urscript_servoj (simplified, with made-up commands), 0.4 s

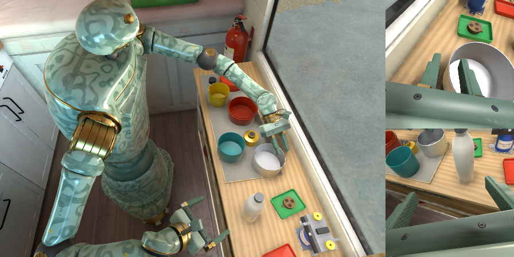R joints -21 54 42 126 -101 66 -53, 444 -374 185, 65 54 -53, 64 -77 0, 110. L joints 90 1 -103 36 -42 33 -74, 723 -76 84, 37 -75 -55, -89 -45 1, 30. Torso joints 213. Base. Camera 419 -558 901, -6 57 -82, 100 7 -3
right: servoj([-0.3732, 0.9444, 0.7344, 2.1954, -1.7553, 1.1587, -0.9309])
right: rq_move(0)
left: servoj([1.5771, 0.0180, -1.8023, 0.6343, -0.7345, 0.5717, -1.2910])
left: rq_move(186)
set_torso([0.213])
set_base([0.000, 0.000, 0.0000])

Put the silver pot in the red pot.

left: servoj([1.5767, 0.0138, -1.8010, 0.6261, -0.7344, 0.5775, -1.2949])
left: rq_move(255)
set_base([0.000, 0.000, 0.0001])
